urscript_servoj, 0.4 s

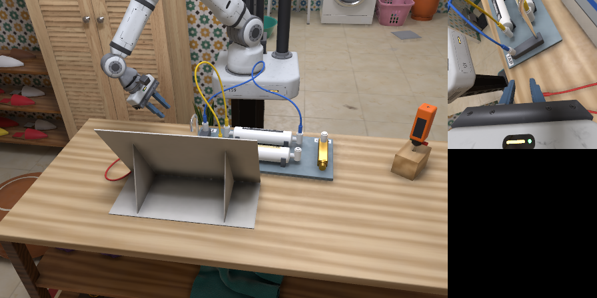R joints 44 40 100 18 73 -116, 420 -255 932, -17 58 -80, 84 -34 -42, 30. Torso joints 521. Base. Camera 1548 103 1597, -80 -11 -58, -11 99 -3
servoj([0.7678, 0.7048, 1.7466, 0.3162, 1.2809, -2.0315])
rq_move(184)
set_torso([0.521])
set_base([0.000, 0.000, 0.0000])

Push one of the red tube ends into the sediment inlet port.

servoj([0.7554, 0.7191, 1.6882, 0.2110, 1.2884, -1.6837])
set_base([0.000, 0.000, 0.0001])
